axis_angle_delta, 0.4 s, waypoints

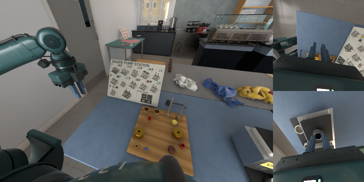R 426 -469 188, 1 -1 -100, 100 -4 1, 22. L 327 352 260, 0 0 -100, 100 -4 0, 17. Base. Camera 111 26 520, 74 24 -63, 30 -95 0

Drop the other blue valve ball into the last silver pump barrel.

right position: -0.7 2.4 1.4
base: 0.0 0.0 0.0
